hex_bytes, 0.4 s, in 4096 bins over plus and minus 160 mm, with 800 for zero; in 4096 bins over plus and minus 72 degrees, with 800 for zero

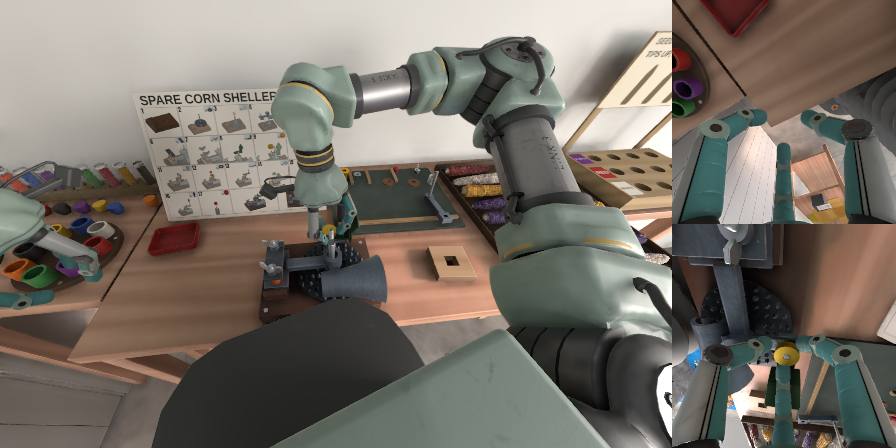R -15 348 304, 11 99 -8, 36 4 93, 31, tips 0 -24 147, 21 12 147, -20 10 146. L -385 288 164, -1 100 1, 99 1 11, 45, tips 0 30 146, 27 -15 147, -26 -16 146. Base. Head -22 47. Camera 437, 0 73 68, 100 0 0

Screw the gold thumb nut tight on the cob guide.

7FB8058027FC7FB7F5C7080081E8007DE7ED7FF7FA80A808800800800800800800AEE800800800800800800800800800800800800800800
